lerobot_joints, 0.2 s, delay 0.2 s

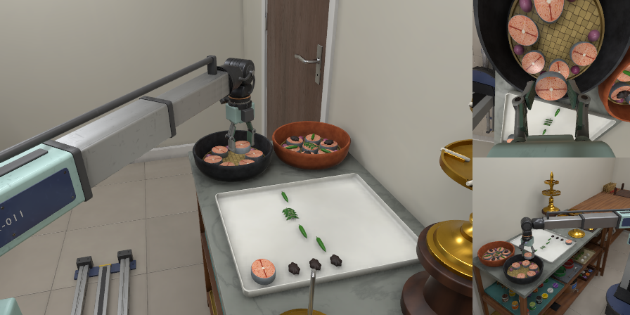R joints 42 91 219 219 0 -91 -65, 712 -606 107, -1 0 -100, 38 -92 0, 56. Torso joints 613. Base. Camera -326 -384 647, 86 -17 -48, -21 -98 -3
{"j1.pos": 42.4, "j2.pos": 90.8, "j3.pos": 219.3, "j4.pos": 218.8, "j5.pos": -0.4, "j6.pos": -91.0, "j7.pos": -64.8, "grip.pos": 59, "t1.pos": 612.5, "forward.pos": 0.0, "left.pos": 0.0, "turn_left.pos": 0.0}

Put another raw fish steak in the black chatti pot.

{"j1.pos": 39.0, "j2.pos": 90.5, "j3.pos": 263.1, "j4.pos": 262.6, "j5.pos": -0.2, "j6.pos": -90.3, "j7.pos": -94.8, "grip.pos": 56, "t1.pos": 612.6, "forward.pos": -0.1, "left.pos": 0.0, "turn_left.pos": 0.0}
